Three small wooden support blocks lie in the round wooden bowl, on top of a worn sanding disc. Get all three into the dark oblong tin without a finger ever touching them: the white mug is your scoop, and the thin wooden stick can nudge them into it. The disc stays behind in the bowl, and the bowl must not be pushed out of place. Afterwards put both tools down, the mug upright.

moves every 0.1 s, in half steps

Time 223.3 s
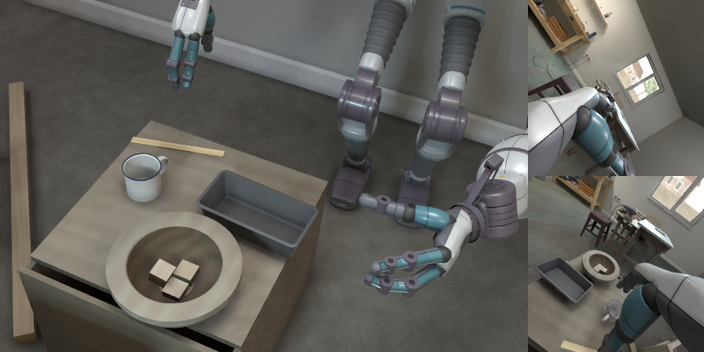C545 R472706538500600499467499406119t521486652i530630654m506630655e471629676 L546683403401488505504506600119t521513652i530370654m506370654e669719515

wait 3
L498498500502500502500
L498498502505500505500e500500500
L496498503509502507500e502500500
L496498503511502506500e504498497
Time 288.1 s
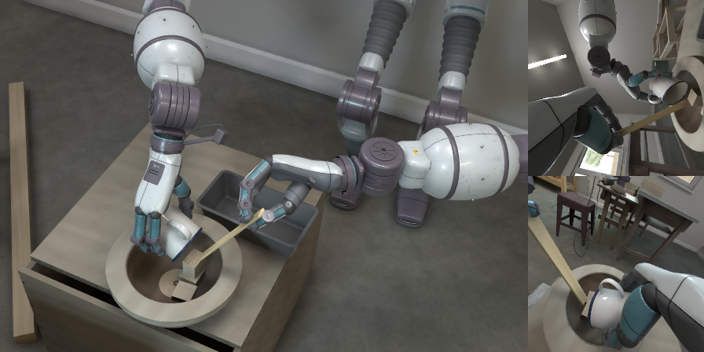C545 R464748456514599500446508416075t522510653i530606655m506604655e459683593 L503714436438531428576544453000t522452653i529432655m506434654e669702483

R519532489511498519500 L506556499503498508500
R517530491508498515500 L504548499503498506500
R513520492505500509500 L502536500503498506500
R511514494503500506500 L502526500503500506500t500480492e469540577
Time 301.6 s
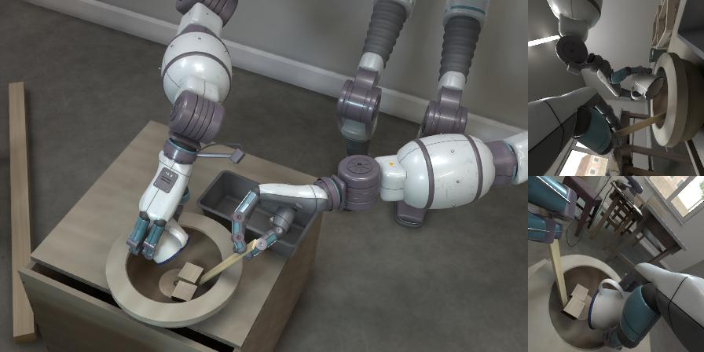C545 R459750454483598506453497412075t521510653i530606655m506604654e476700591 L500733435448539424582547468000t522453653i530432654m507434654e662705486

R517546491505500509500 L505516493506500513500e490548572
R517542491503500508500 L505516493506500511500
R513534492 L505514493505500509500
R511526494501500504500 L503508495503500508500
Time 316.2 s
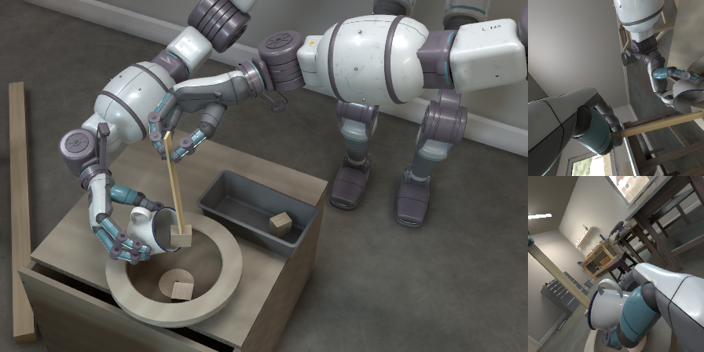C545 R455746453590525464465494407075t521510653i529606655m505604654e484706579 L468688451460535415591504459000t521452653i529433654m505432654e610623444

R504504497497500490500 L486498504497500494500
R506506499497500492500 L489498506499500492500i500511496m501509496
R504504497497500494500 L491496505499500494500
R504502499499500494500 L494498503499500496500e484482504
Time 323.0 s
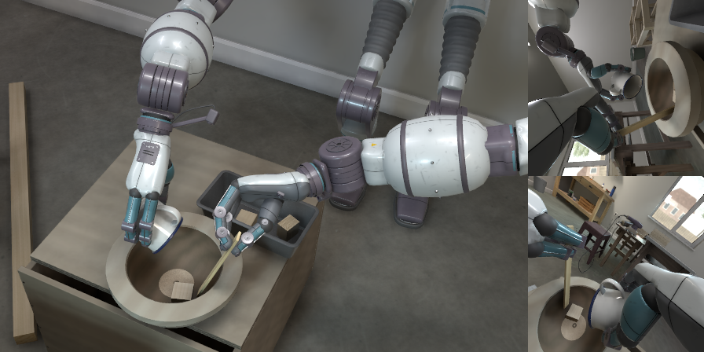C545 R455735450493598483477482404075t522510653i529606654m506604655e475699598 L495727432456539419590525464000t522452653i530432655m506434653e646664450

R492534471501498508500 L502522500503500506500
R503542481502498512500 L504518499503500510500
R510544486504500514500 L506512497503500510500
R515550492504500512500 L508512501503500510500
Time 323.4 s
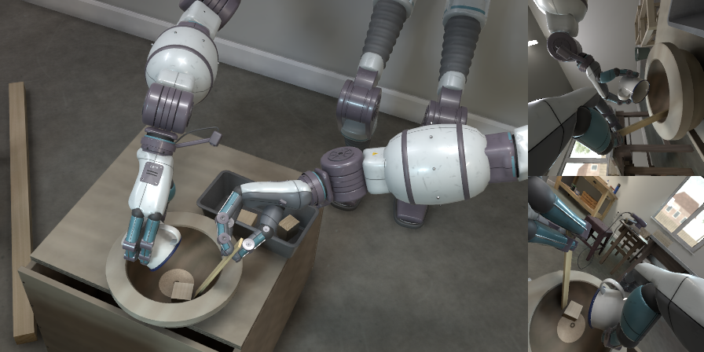C545 R455744446486598486479483404075t522510653i529606654m506604655e478702594 L495730432454538420588531464000t522452653i530432655m506434653e648670453

R515548490503500510500 L506508499503500510500
R513550492503500510500 L504512501503500510500
R515548492503500508500t501529497m501491499 L502508500501500510500t499480492i500513495m501507497e505516509
R513544494501500508500 L502508502501500508500e503514508
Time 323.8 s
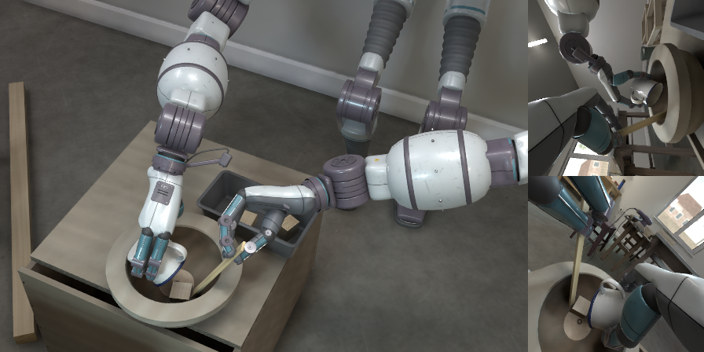C545 R457753445480597488480484403075t522510653i530606654m506604655e483705591 L496732432452537421586538465000t522452653i530432655m506434654e650675456

R512538496 L500504502501500506500
R510528497 L498504502503500504500
R506520497 L498504502501500504500
R506518497 L496504503501500506500
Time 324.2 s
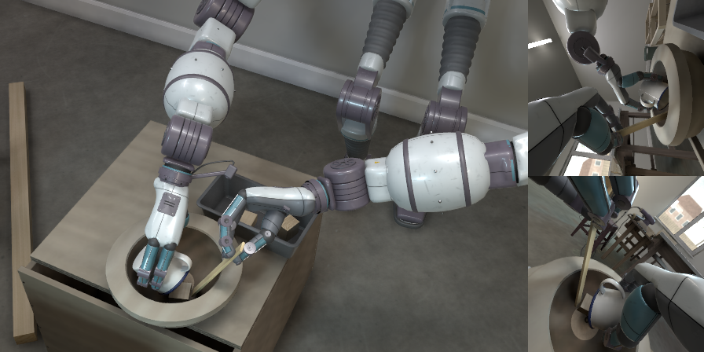C545 R459759444479597488480483403075t522510653i530606654m506604655e486708590 L496733432451536421585541466000t522452653i531432655m506434654e650677457

R504512499 L498506502499500510500
R504506499 L498504500500500514500
L498506498501500520500
L497504496503500524500
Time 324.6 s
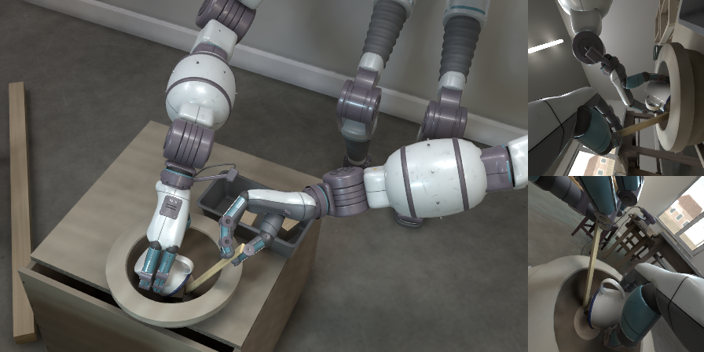C545 R460761444479597488480483403075t522510653i530606654m506604655e487709590 L495733432447532421580550466000t522452653i531433654m506433654e650681461

L497506496504500526500
L496504499506500525500
L496504499505500521500
L498502498504498516500
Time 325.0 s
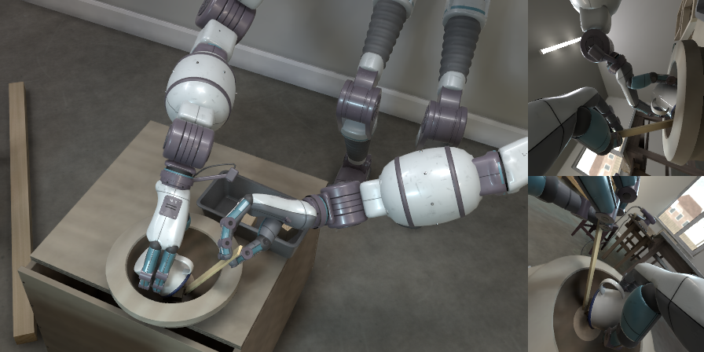C545 R460761444479597488480483403075t522510653i530606654m506604655e487709590 L494734431442526423571563468000t520453653i531434654m506431655e649686464

Li499510496m501511495
hold
hold
L500498500497500496500
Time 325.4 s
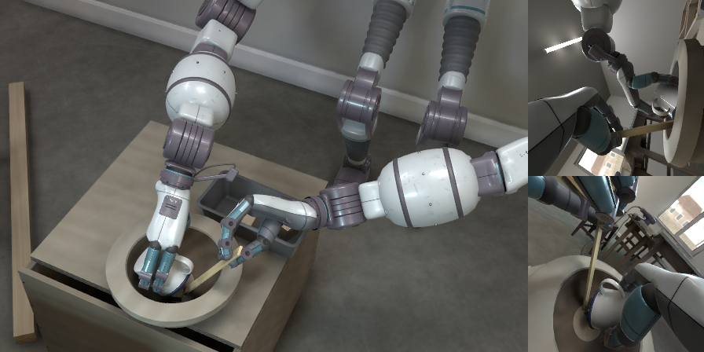C545 R459761444478597488480483403075t521510653i530606654m506604655e487709590 L494734432443526422570564469000t520452653i530434654m507431655e648687465

L502496500496500488500t502479492m500512494
L506492501495500481500
L508490503494500475500e518478483
R500498500500496502500 L509490507492498475500
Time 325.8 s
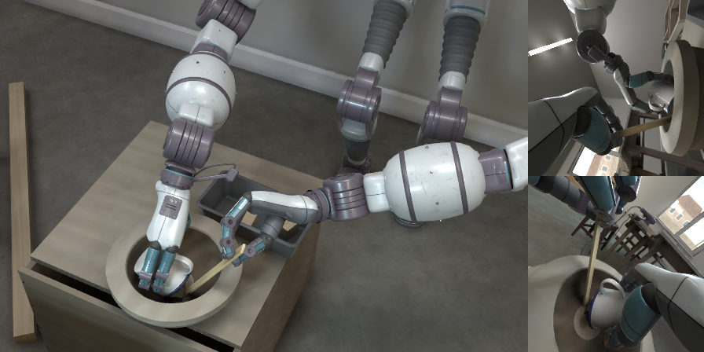C545 R460761444479597488480483403075t521510653i530606654m506604655e487708590 L495733432446529421577555467000t521452653i530433654m506432654e651684463

R498500498498490502500 L507492509493496479500
R495500497497480505500 L508496511498488486500
R495500493495472507500 L506498513499482492500
R497500492493466507500 L503502520500478498500
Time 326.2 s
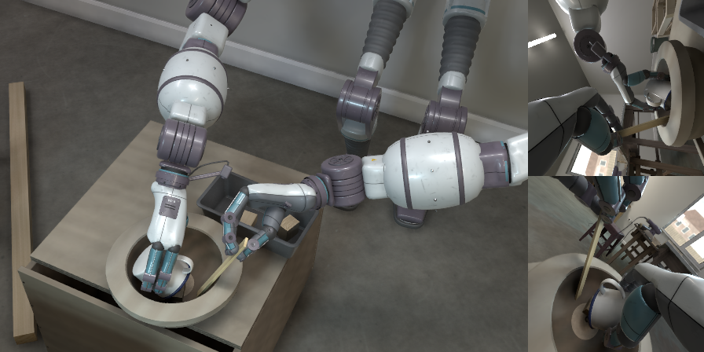C545 R459761442477596482495481402075t521510653i530606654m506604655e482704591 L497732434456532416585545473000t521453653i530433654m506433654e652684463

R499502492491464505500 L501504522498476500500t502479492m500510495e479528523
R501500492490464503500 L498502525498478500500
R501502494490468503500 L495502523498480500500
R501500496494476501500 L494502517499486504500
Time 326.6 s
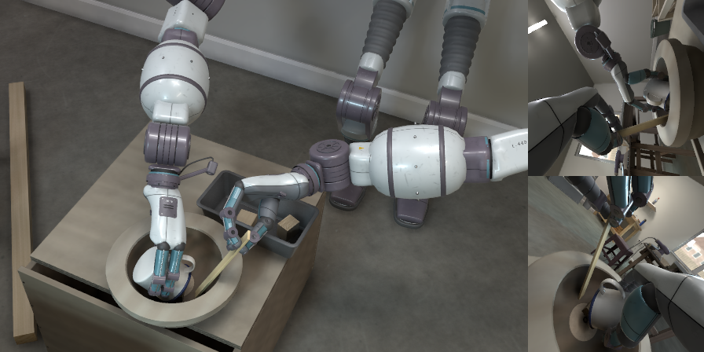C545 R459761440478593471518475405075t521510653i530606654m506604655e470695592 L497733438469531410588545485000t521453653i530433654m506433654e647690468

R502500498496486501500 L493502509497492508500
L494502499498496514500
L493502497499498518500
L495502495499500522500
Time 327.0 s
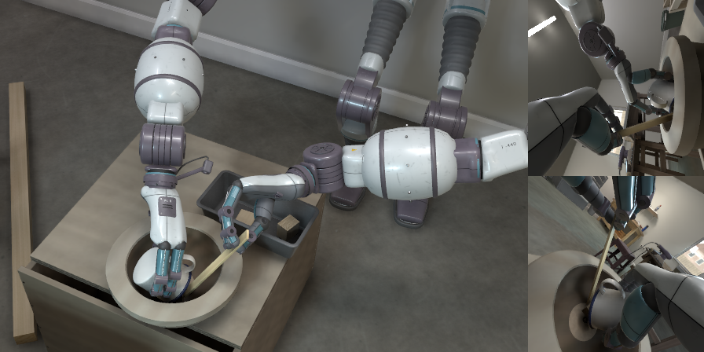C545 R459761440479593469522474406075t521510653i530606654m506604655e466691591 L496733438468528409583554487000t521453653i530433654m505433654e645693472

L497504496500500524500t503479492
L499504494499500522500
L497500496500500516500
L497500496499500510500
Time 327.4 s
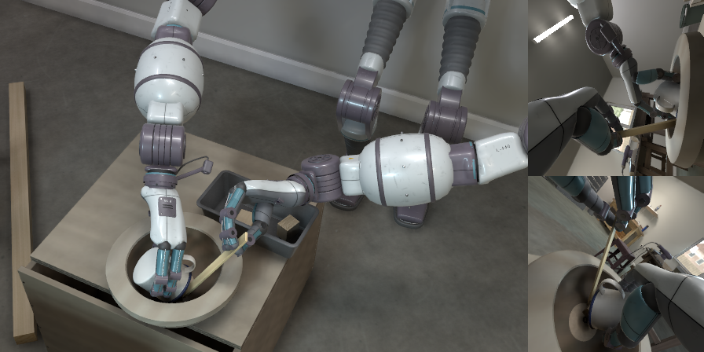C545 R459761440479593470522474406075t521510653i530606654m506604655e466691591 L495733437465524410576564487000t520453653i530434654m505431655e643696475

hold
L500500500
Rt503529497m500491498 Lt505479493m501513494
hold
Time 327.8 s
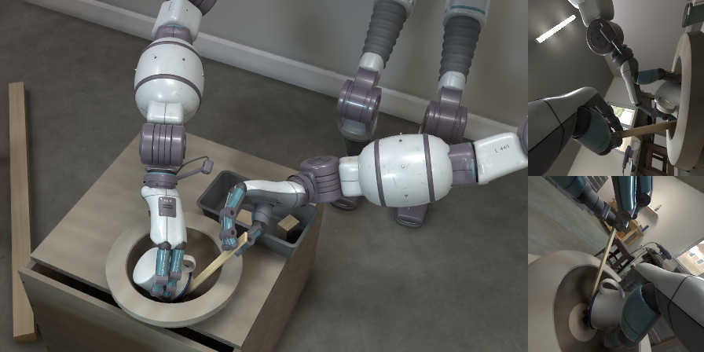C545 R459761440479593470522474406075t522510653i530606654m506604655e466691591 L495733437464523409575565487000t520453653i530434654m505431655e643696475

hold
hold
R500496500499500496500 L498494500e497494494
R498490500499500494500 L498490502
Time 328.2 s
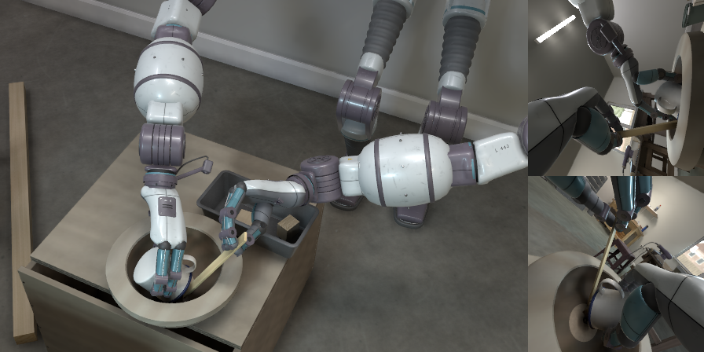C545 R459761440481593469522474406074t522510653i530606654m506604655e466691591 L495732437464523409575565487000t520453653i530434654m505431655e643696475

R494484503499498490500 L496480503500500498500
R492478503498498486500 L496476503
R488474504497500482500 L494466501500500498500
R490472503499502478500 L492466503499502496500
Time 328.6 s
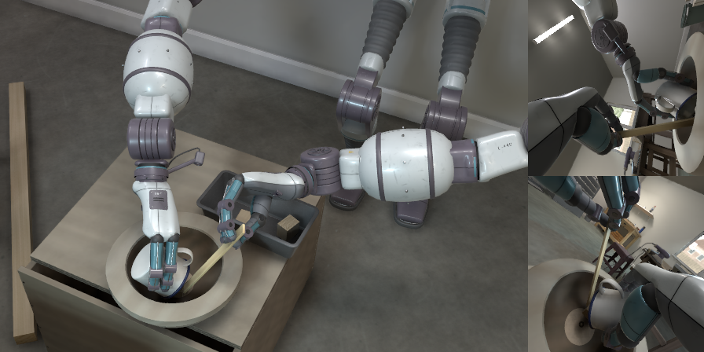C545 R458757440490594468520470407075t522510653i530606654m506604655e461686592 L494727438465523409576563487000t520453653i530434654m505431655e643694473

R487474508498504472500 L488458502499506492500e505478477
R483470509495506468500 L482454501498508488500e503468467
R481472511494508462500 L480448499498510486500
R481470509494510460500 L476448500498512484500t506479492i499509496m501514492
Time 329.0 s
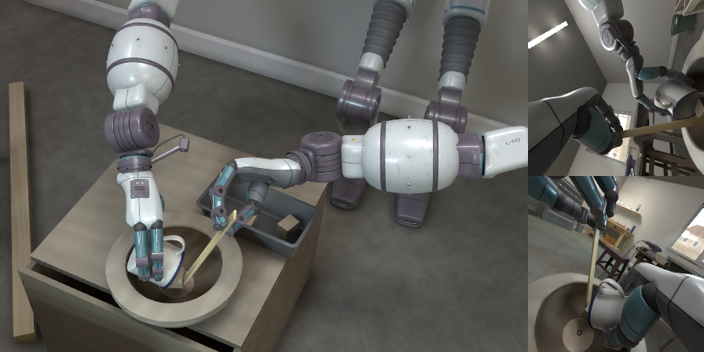C545 R456751442510593465508464407075t522510653i530606654m506604655e456679593 L491718438462525411581556481000t520453653i530434654m505431655e644689468

R483472511494510460500 L476444500498514484500
R483474511494510460500 L476446502496514484500e494450458
R488480512494510460500 L476452502496514486500
R490486514492512461500 L476458500496516484500
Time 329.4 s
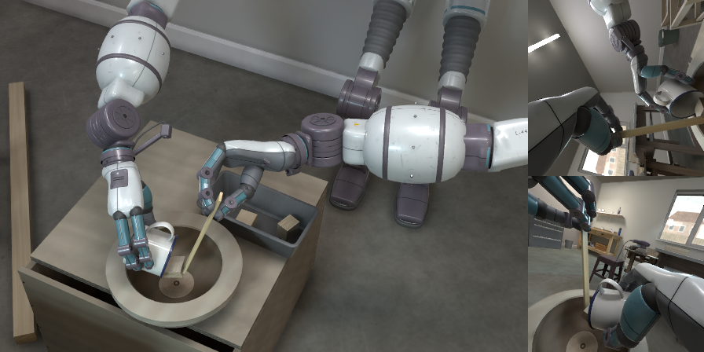C545 R454746444528587461494461408074t522510653i530606654m506604655e458681596 L486709438458527414584547473000t520453653i530434654m505431655e643680460

R494490515490514461500 L474460502498516484500
R492492515490514461500 L476460503496516484500
R494494515491514463500 L475462506496518484500e484430458
R496496513491514465500 L476464503496516484500e482424458
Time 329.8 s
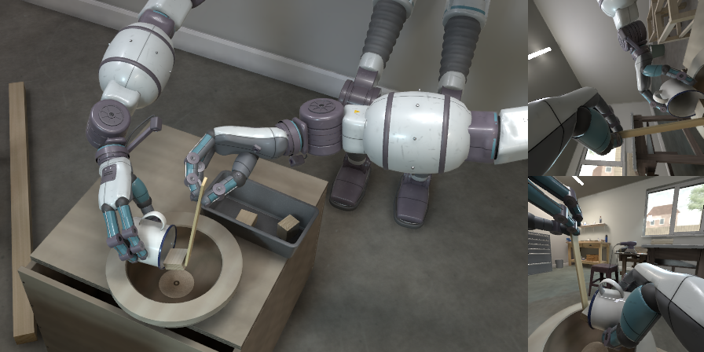C545 R453744447547573451472459413074t522510653i530606654m506604655e465690600 L481701439450529418585534460000t520453653i530434654m505431655e640668452

R497498510492510473500 L480470501498514488500e483436468
R497498507493506481500 L486482502499510492500e489460481
R501498504496504488500 L494490501t507479492i499508497e495480491
L496496501e498494498
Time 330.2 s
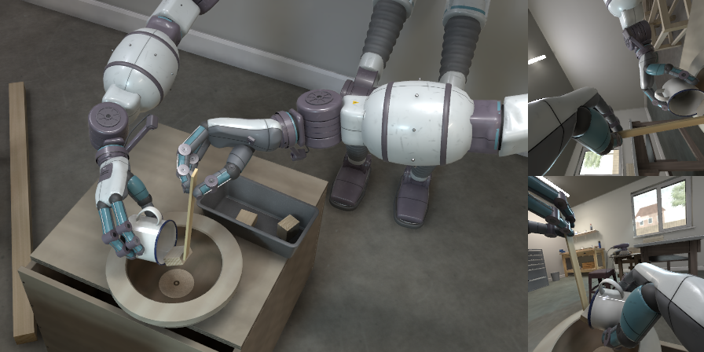C545 R453744448553565446464460416074t522510653i530606654m506604655e470695602 L478697440448531421585528455000t520453653i529434654m505431655e638658447

R502498500 Le500504502
hold
R500500500
L500500500500500500500
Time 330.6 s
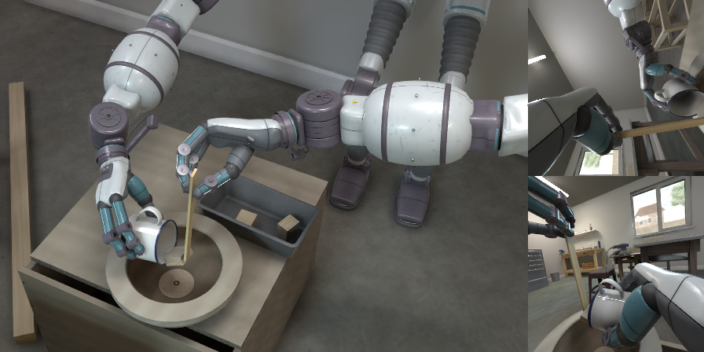C545 R453743448554565446463460416074t522510653i530606654m506604655e471695602 L478698440448531421585529455000t520453653i529434654m505431655e637658447

L498498502
R500500502497502494500 L495494505500502498500
R503502506494506487500 L491490507499506496500
R504504512491510477500 L485482510497510492500
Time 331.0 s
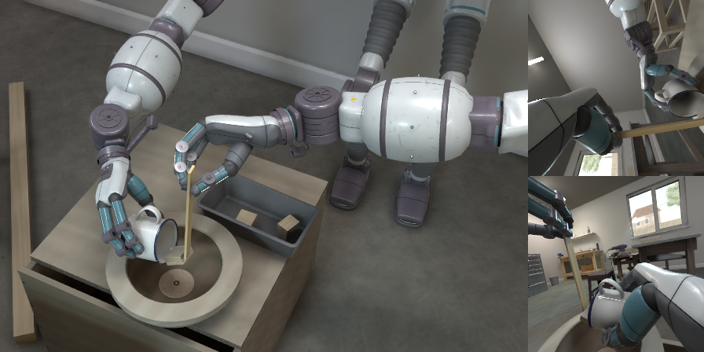C545 R453744448555562444460460417074t522510653i530606654m506604655e473696602 L477697440447532421585526454000t520453653i529434654m505431655e636655446

R504504514488512471500e544534510 L480476515496512488500
R504504514487512470500e550538507 L476472518496514486500
R502504514487512470500e551538505 L476474518496512486500t508478492m502515492
R504506512488510471500e550538499 L478480515496510488500
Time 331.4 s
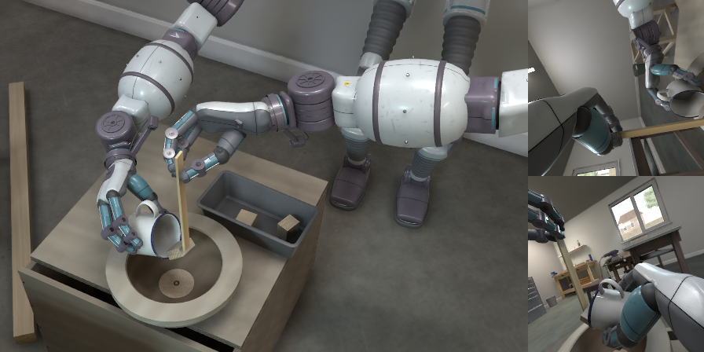C545 R454744451561543434445463425074t521510653i530606654m506604655e482704604 L472691444443534425582515445000t520453653i529434654m505431655e631643442

R501506506488506475500e541530490 L478482515497506490500
R502508502489504479500 L479488511497502492500
R500508500491502481500 L480488513497500494500
R502508500491500483500 L482490513499500492500
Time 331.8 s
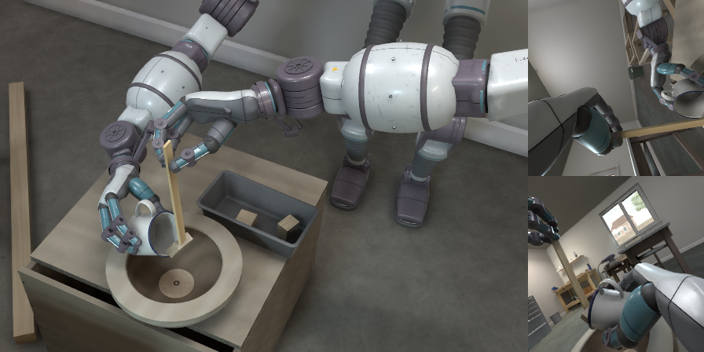C545 R454745452565529430438466429075t521510653i530606654m506604655e489709601 L469689447444535425582509443000t520453653i529434654m505431655e624634441

R498506498491500483500 L481488511497500492500
R500506498492500485500 L481490511497500492500
R502506498492500485500 L485494510497500494500
R504504497494500487500 L487496510499500494500
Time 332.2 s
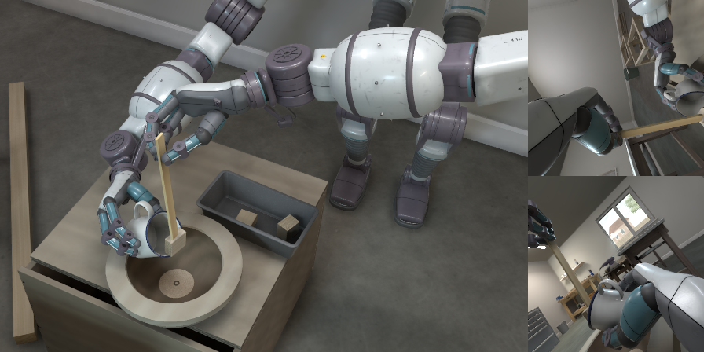C545 R454746451567518428435468431074t521510653i529606654m506604654e493712597 L465687449446536424582503443000t521453653i529433654m505434654e618627442

R508504497494500489500 L487498508499500494500
R506506497497500492500e524512484 L487498506497500492500i500511496m501509495
R506506497497500492500e526514482 L489500508497500494500
R506504497497500494500 L493498505497500496500
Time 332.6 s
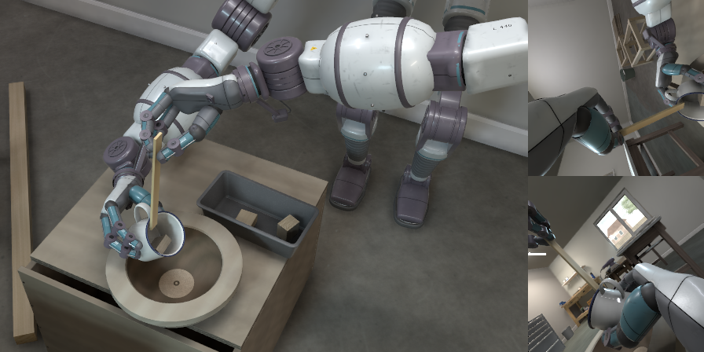C545 R455747451568512428433471432074t522510653i529606654m506604655e497714593 L463687450447537423582499443000t524453653i529432654m506435653e613622442

L497500505499500496500
R502500500
hold
L500500500t503478492
hold
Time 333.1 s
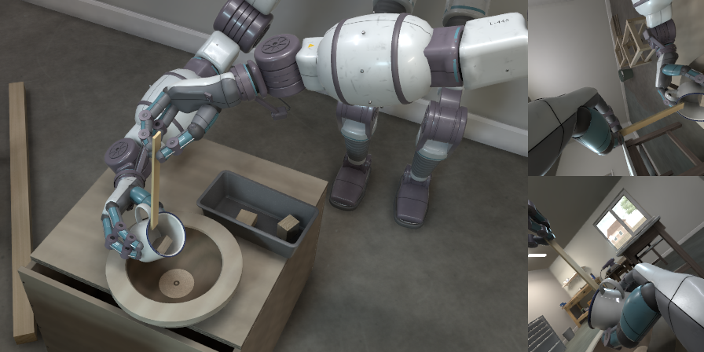C545 R456747451568512428433471432074t522510653i529606654m506604655e498714593 L463687450448537423582497443000t524453653i529432655m506435653e612620443

hold
R500498500 L506492497
R500496500 L517482491
R502492500 L536466483e534468487
R502488502502498500500 L553454478500500502500t502479492i500512495m501508496e556456480
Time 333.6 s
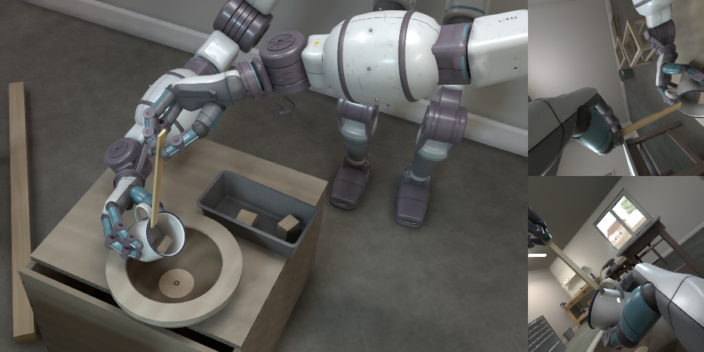C545 R456747451568512428433471432074t522510653i529606654m506604655e498714593 L466684449448537423582497443000t524453653i529432655m506436653e615617441

R505484507505492503500 L566456468503498506500
R508480515509484507500 L574472465505496507500
R513476522515476508500 L577492458508494511500
R517474530520470509500 L576508456510492513500e600550489
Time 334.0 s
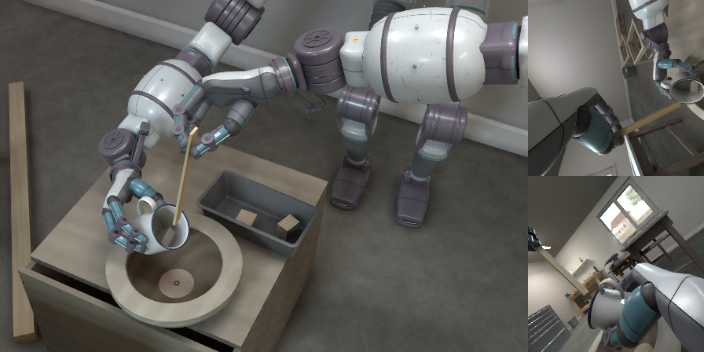C545 R458743453574518436441473424074t522510653i529606654m506604655e491710598 L480677442448537423583503445000t524453653i529432654m506435653e632616437

R521472535520468511500 L578520456510492515500e601564497
R521472535520466513500 L577520458511492517500e600568504
R526476541522468515500 L577524458511490517500t501479492m500507496
R531478548525470517500 L575522461511490517500
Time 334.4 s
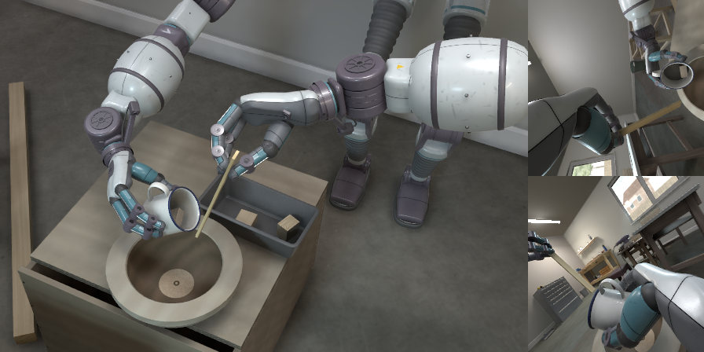C545 R463739461584533457461481410074t522510653i529606654m506604655e476699605 L495681434448538423585516450000t524453653i529432654m506435653e651629437

R544484562525476521500e432426563 L571520461508492515500
R553488575524482527500e435416578 L569518464508492513500
R561494586524486529500e438404588 L566518466508492513500
R564496590525486531500e437390580 L564516466508492513500
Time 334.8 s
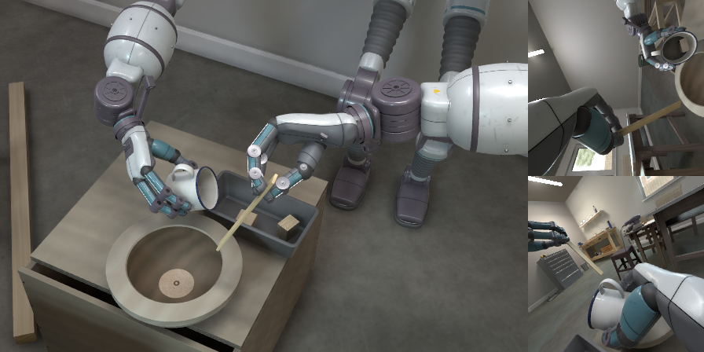C545 R472737474582550473474491404074t522510653i529606654m506604655e463683620 L507685427449539423586526456000t523453653i529432654m506435653e669641441

R563500588523488531500e437382564 L564520466510492515500t500479492
R562502578521490531500e433374542 L566520470510492515500
R555512561519496534500e435378514 L570528482514492512500
R546518538515502536500e435378481 L574530493518490512500
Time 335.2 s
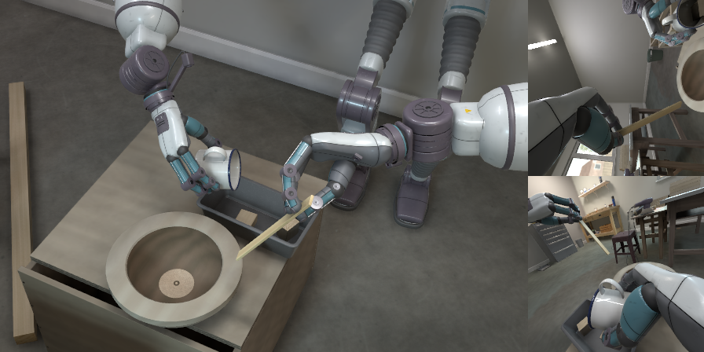C545 R485739492568572489481503402074t522510653i529606654m506604655e451658629 L522689421450540424585538464000t523452653i529432654m506435653e684651448

R533520517511506533500e451410469 L567530502520490509500
R523516507506506525500 L557526506517492508500
R522518501503506520500e507514503 L546522507515494506500
R522518499501508522500e532556524 L546524509515494506500
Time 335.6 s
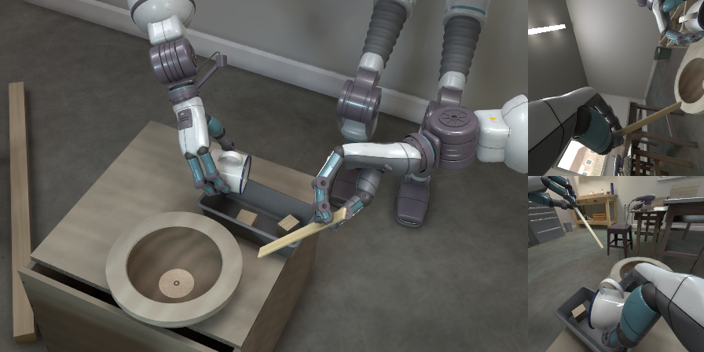C545 R490744494553584491477504403074t522510653i530606654m506604655e445648626 L534695422452548427585546474000t523452653i529432654m506435653e695656455

R526522496502510528500e556594538 L556528512517492508500
R526526496505512534500e575616540 L571534516521490507500t499479492i500513495m501507497
R525522494508512537500e574614525 L572534524524488509500
R523516493509510537500e566596508 L565530533522490509500
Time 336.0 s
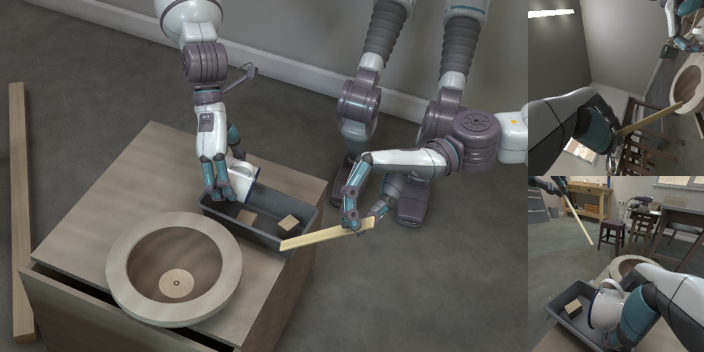C545 R494748494537592490470502405074t522510653i530606654m506604655e457668632 L545700424453554430584552485000t523452653i529432654m506435653e706660462

R521510493509508535500 L559532542519492507500
R521506491511506531500 L557526542517492506500e548506539
R521504493513506530500 L553528547519492505500e546504536
R521504491513506530500 L553526547517492506500e546504538
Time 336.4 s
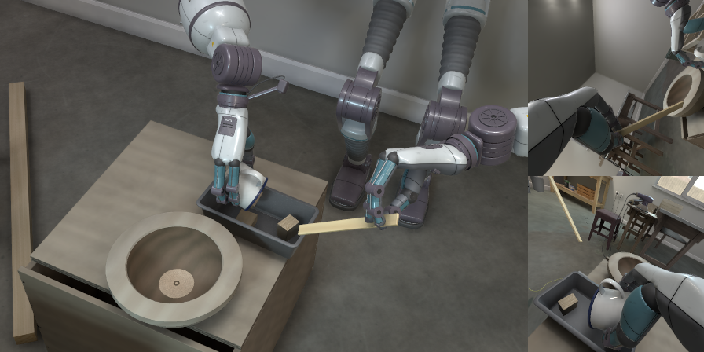C545 R498751492513599496464501407074t522510653i530606654m506604655e467682629 L558707434455562436581558499000t523452653i529432654m506435653e717662470

R521504493513506532500 L553528547517492506500e547506544
R521504493513506530500 L553526547517492508500e545504544
R519504493512504529500 L549526547517492508500e543504542
R518504495512504525500 L547528548517492506500
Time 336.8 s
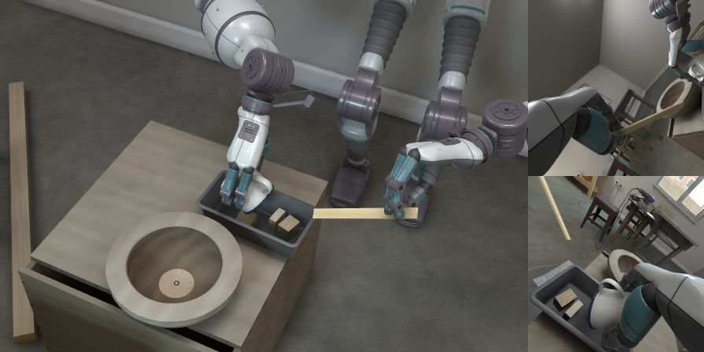C545 R501752491493600504459501409074t522510653i530606654m506604655e474693622 L569713443455568442578561511000t523452653i529432654m506435653e726663479

R514500496509502519500 L539524547515494504500
R510498497506500513500 L531520546513494504500
R506500497505500507500 L522516537511496504500t498479492m500507497
R504498497503500504500t501529497i500481499 L514510524508496503500
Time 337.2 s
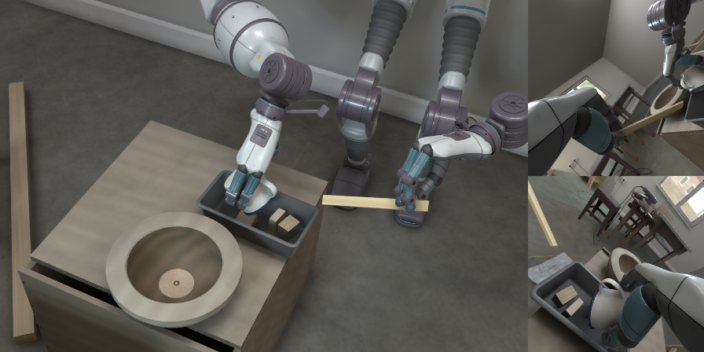C545 R503752491483598509458501409074t522510653i530606654m506604655e478698617 L576717452455572447576562520000t523452653i529432654m506435653e732664486

L508506511
L501502504
hold
hold
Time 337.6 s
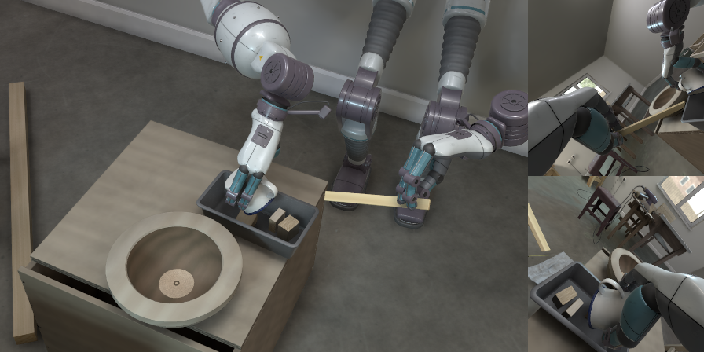C545 R503751490482598509458501409075t522510653i530606654m506604655e478698617 L577718454456573448575562522000t522452653i529432654m506434654e732664487

L500500500
Le499490492
Le495480481
Le492474473
